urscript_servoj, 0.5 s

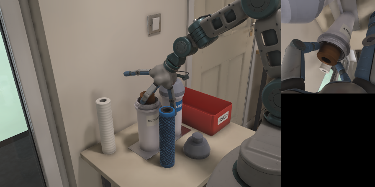R joints 91 -81 15 117 -12 15 -103, 539 -184 252, 57 10 -82, -16 99 1, 68, tips 0 -43 157, 123 0 139, 0 44 157, -123 0 138. Torso joints 593. Camera 6 592 716, 53 -73 -43, -82 -57 -5
servoj([1.5948, -1.4205, 0.2591, 2.0413, -0.2035, 0.2534, -1.7973])
rq_move(147)
set_thumb([0.000, -0.043, 0.157])
set_index([0.123, 0.000, 0.139])
set_middle([0.000, 0.044, 0.157])
set_ring([-0.123, 0.000, 0.138])
set_torso([0.593])

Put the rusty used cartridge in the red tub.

servoj([1.5946, -1.4193, 0.2510, 2.0389, -0.2052, 0.2639, -1.7953])
rq_move(196)
set_thumb([0.000, -0.013, 0.147])
set_index([0.117, 0.000, 0.144])
set_middle([0.000, 0.002, 0.140])
set_ring([-0.117, 0.000, 0.145])
